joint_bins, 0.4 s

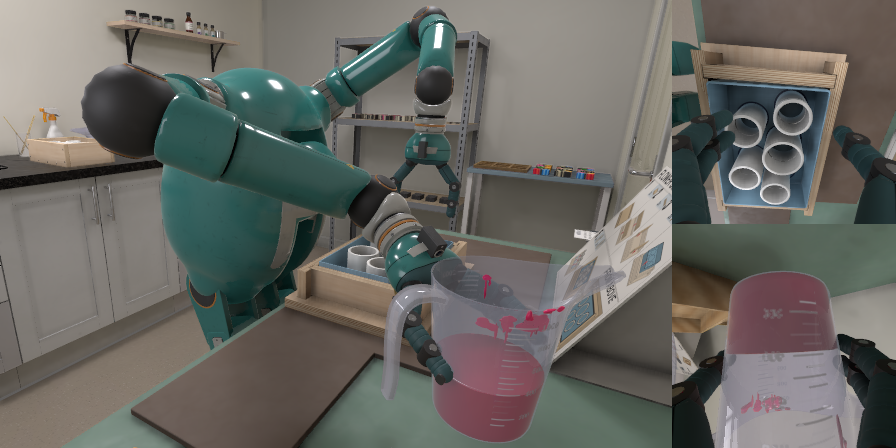R joints 77 75 -84 110 18 -79 18, 593 -407 986, 76 -50 -42, 55 84 -1, 97, tips 0 -57 146, 12 56 147, -12 57 147. L joints 132 41 -112 107 -57 59 74, 389 31 1011, 0 0 -100, 100 0 0, 99, tips 0 59 146, 12 -58 147, -12 -58 147. Torso joints 481. Base. Camera 631 -789 1214, -46 84 -28, 88 48 3

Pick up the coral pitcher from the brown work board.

134 148 131 156 121 150 102 167 128 128 128 128 128 128 128 128 128 128 128 128 128 128 128 128 202 128 128 128 128 128 128 128 128 128 128 128 128 128
